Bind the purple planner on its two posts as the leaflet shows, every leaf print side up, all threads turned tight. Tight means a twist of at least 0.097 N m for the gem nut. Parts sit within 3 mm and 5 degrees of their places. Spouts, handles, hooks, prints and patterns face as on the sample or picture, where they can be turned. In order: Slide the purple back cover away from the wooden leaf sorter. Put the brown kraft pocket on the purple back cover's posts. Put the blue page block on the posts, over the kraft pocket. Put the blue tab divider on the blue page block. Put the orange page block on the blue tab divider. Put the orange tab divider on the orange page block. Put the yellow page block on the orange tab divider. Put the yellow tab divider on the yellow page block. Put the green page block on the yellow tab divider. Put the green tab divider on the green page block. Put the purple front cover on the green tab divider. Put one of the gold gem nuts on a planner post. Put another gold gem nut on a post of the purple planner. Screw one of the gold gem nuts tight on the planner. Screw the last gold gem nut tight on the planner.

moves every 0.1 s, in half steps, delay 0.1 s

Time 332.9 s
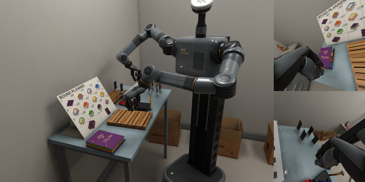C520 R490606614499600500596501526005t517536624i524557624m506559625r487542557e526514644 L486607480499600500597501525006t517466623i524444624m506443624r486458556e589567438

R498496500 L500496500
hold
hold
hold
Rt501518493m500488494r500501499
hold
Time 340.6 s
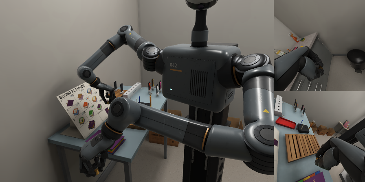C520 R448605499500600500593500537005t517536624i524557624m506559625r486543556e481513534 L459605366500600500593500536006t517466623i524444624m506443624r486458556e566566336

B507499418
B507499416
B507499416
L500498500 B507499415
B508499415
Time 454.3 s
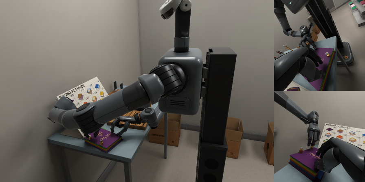C520 R459643475440573468421448532018t517531623i525565625m506565625r487540566e559606553 L427637464500600500403500474025t517473624i525432625m506432625r487460566e452574393

L478488518
L485496513
Rt498473502
L496504500
hold
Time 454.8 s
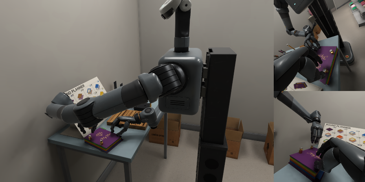C520 R459643475440573468421448532018t517530623i525565625m506565625r487540566e559606553 L423634468500600500404500474027t517475624i525431625m506431625r487460566e450572399

Rt498472502
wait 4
Rt498472501 L498502498
L498502496
hold
hold
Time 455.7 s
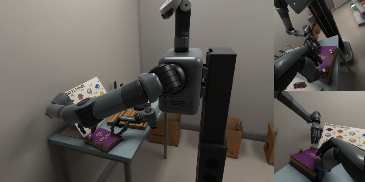C520 R459643475439573467421448532018t517530624i525565625m506565625r487540566e559606553 L423634468500600500404500474027t517475624i525431625m506431625r487460566e450572399

hold
Rt498472500 L498508498
L500514498
Rt497472500 L500522498
L500528498
L500530496
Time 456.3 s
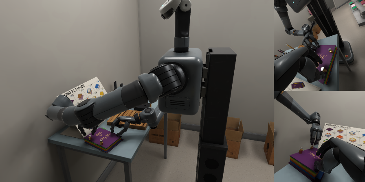C520 R459643475440573468421448532019t517529622i525565625m506565625r487540566e559606553 L423638467500600500404500474027t517475624i525431625m506431625r487460566e451573399

Rt497473502 L500528496t500497500i500505500m500503500
L500524498t500494500i499507500m500505500
L500520500i499507499m500505500
L498512500t500495500i499507499m500505500
L498506498t500496500i499506500m500505500
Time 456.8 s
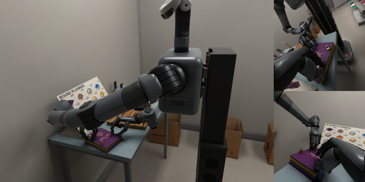C520 R459643475439573467421448532019t517529622i525565625m506565625r487540566e559606553 L423644467500600500403500474017t517470624i525438625m506436625r487460566e452576401

Rt497474503 Lt500496500m500505500
Lt500495500i500499500m500503500
Lt500499500i500500499
Rt498473502 L496502500t501493498i499506498m500504498
Lt502487495i499510497m500507496r500500497
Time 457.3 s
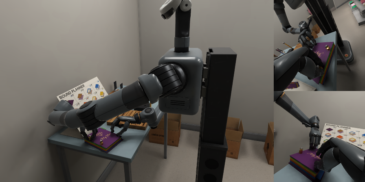C520 R459643475439573467421448532018t517530623i525565625m506565625r487540566e559606553 L424644467500600500403500474009t517466624i525441625m506439625r487460566e452576401

Rt498473501
Lt501489496m500507497r500500497
Lt501487496i499509497m500507497r500500497
Lt501485495m500508497r500500497
Lt501484494i499510496m500509496r500500497
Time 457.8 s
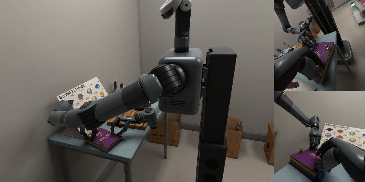C520 R459643475439573467421448532018t517530623i525565625m506565625r487540566e559606553 L423645467500600500403500474006t517464623i524443625m506440624r487460562e452576401

L498500500500506500500t502481492i499512495m500511495r500500497
L498502500502536500500t503474488i499515494m500514493
L496500500502560500500t503473488i499515494m500515493r500499498
L496500500500546500500
Lm500515492r500499499
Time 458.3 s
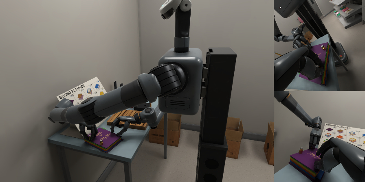C520 R459643475440573467421448532018t517530623i525565625m506565625r487540566e559606553 L423645467500600501400500501004t518463623i524445624m506441625r487459558e451574407

Rt498473501 L498500500500504500500
Lr500499499
Rt497473501
hold
hold
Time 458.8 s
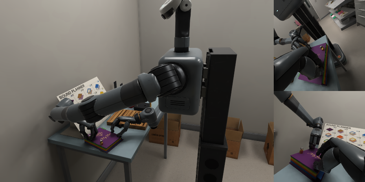C520 R459643475440573467420448532020t519528623i525565625m506565625r487540566e559606553 L423645467500600500400500505004t517463623i524446624m506441624r487458557e451574410

Rt494477501
Rt492478501
Rt491479501 L498500500500502500500t501474488i499511495
Rt490480500 L498500500500512500500
Rt490481500 L496500502500526500500t501477490i499509496m500513494
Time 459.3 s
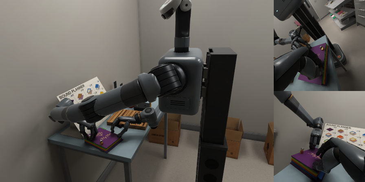C520 R460643474440573466420449532023t521526624i525565625m506565625r487540566e559606553 L423645467500600501400500506003t518463623i524447624m506441624r486458557e451574410

Rt489482500 L496500502500542500500m500512494
Rt489483501 L496500502500554502500t500478491m500513494
Rt489483501 L496500502500562502500
Rt488484501 L496500502500560500500
Rt488484501 L496500502500550500500
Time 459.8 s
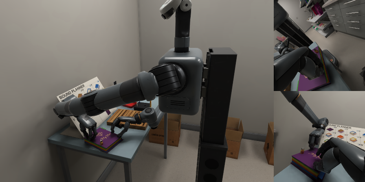C520 R460643474440572466420449532022t519527623i525565625m506565625r487540566e559606552 L423645467500600501413500549003t518463623i524446624m506441624r486458557e451571417

Rt488485501 L498500502500538500500
L498500502498522500500
Rt488485500
hold
Rt488486500
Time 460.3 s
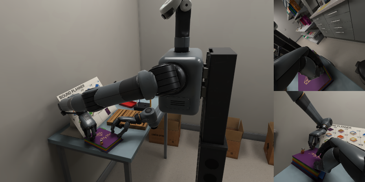C520 R460643473440573466420449532020t518528623i525565625m506565625r487540566e559606552 L423645467500600500427500568003t518463623i524446624m506441625r486458557e451568421

L498500500500502500500
L498500502500512500500t499479491i499508497
L498500502500528500500
Rt488486500 L500500502500548500500t498479491m500512494
L500500504500560500500
L502500504500556500500
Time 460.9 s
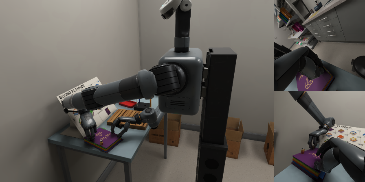C520 R460643473440573466420449532020t517528623i525565625m506565625r487540566e559606552 L422645468500600500447500585004t518464623i524446624m506441625r486458557e451567421

Rt488487501 L502500502500542500500
L502500502500526500500
hold
hold
Rt489487500 Lt498480492
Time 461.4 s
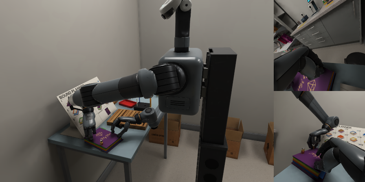C520 R460643473440573466420449532019t517529624i525565625m506565625r487540566e559606552 L422645468499600500470500595004t517464623i524446624m506441624r486458557e450564421

L502500502500502498500t498478491m500513493
L500500502500512500500
L500500502500526500500
L500500502500542500500
L500500504500556500500
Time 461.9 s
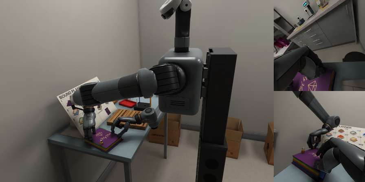C520 R460643473440573466420449532019t517529623i525565625m506565625r487540566e559606552 L422645468500600500483500599004t517464623i524446624m506441624r486458557e449563421

L500500504500562500500
L500500504500562500500
L500500504500552500500
Rt489487501 L498500502500538500500
L498500502500520500500
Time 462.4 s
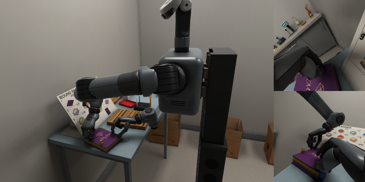C520 R460643473440573466420449532019t517529623i525565625m506565625r487540566e559606552 L423645468500600500533500594004t517464623i524446624m506441624r486458557e447557417

L498500502500508500500
hold
hold
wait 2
L498500504
Lt497477490
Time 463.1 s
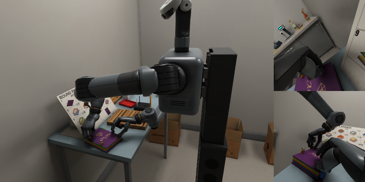C520 R460643473440573466420449532019t517530623i525565625m506565625r487540566e559606552 L423645469499600500539500592004t517464623i524446624m506441624r486458557e447556416

Rt490486501
L498500504
hold
Lt498482493i500507497m500512494
Lt499493498i500503499m500505498
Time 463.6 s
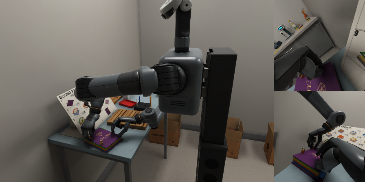C520 R460643473440573466420449532019t517530623i525565625m506565625r487540566e559606552 L423645469499600500539500592004t516463623i524446624m506440625r486458557e447556417

Lt500501500i500499500m500499500
Lt500501500i500499500
Lt500502500i500499500m500498500
Lt500502500i500499500m500498500
Lt500505500i501495500m500496500r500500501
Rt491485501 Lt500507500i501489499m500493499r500501505
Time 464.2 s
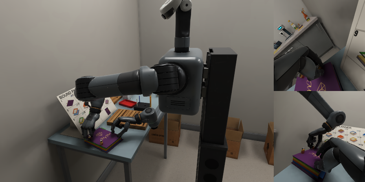C520 R460643473440573466420449532019t517530623i525565625m506565625r487540566e559606552 L423644469499600500539500592011t516466623i524442625m506436625r486458557e447556417

Lt501506500i501488499m500495499
Li501494500m500499500r500501505
R495520508 Lm500502500r500501505
hold
Lt500501501i500501500r500501503
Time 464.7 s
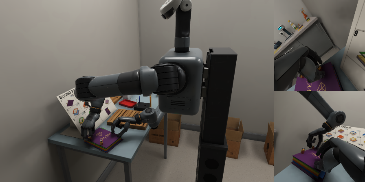C520 R460643473440573466420449532019t517530623i525565625m506565625r487540566e559606552 L423644469499600500539500592024t517473623i525432624m506432625r487459564e447556417

L496500502
L496500502500498498500r500500501
L498502502500486498500
L498504500500468500500
Rt491484501 L498504500500448500500
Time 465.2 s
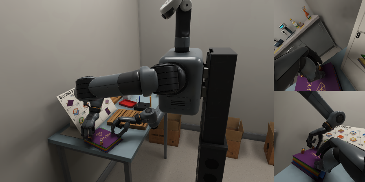C520 R460643473440573466420449532019t517530623i525565625m506565625r487540566e559606552 L423644469500600500532500595025t517474624i525433624m506433624r487460567e447556417

L498502498500432498500
L498502498500424498500
Rt491484500 L500504498498424500500t500497500i500501500m500502500
L498504498498424500500t500494500i500504500m500505500
L498502498500426498500
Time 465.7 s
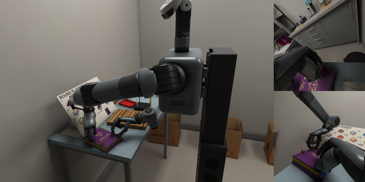C520 R460643473440573466420449532019t517529623i525565625m506565625r487540566e559606552 L423644468500600500475500597024t517473624i525433624m506433624r487460567e449563421

L498502498500440500500t500494500i500504500m500505500
L500502500500456500500t500495500i500504500m500505500
Rt491485502 L500502502500476500500t500500499i500504500m500505500
Lt500500499i500504500m500505500
Li500504500m500505500
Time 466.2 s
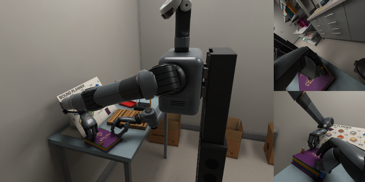C520 R460643473440573466420449532020t517529622i525565625m506565625r487540566e559606552 L423644468499600500432499573011t517468624i525439624m506441625r487460567e451567421

Rt491486501 Li500504500m500505500
L496502500500500498500t500497499i500501499m500501499
Lt501489497i500503498m500503497r500500498
L496502502500506500500t502482494i500506497m500506496r500500497
L496502502500520500500t502483495
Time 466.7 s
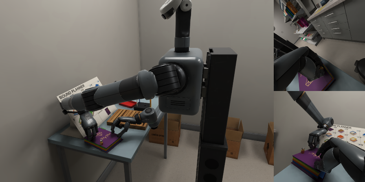C520 R460643473440573466420449532019t517529623i525565625m506565625r487540566e559606552 L423644468500600500432500573008t517468623i525442624m506444624r487460566e451568421

L498500502500538500500t502484495i499507498m500507497r500500497
L498500502500556500500i499508498r500500497
L498502502500566500500t501484494i499509497r500500497
Rt491485502 L496502502500570500500r500500497e493482489
L496502502500562500500t500484494i499511496r500500497
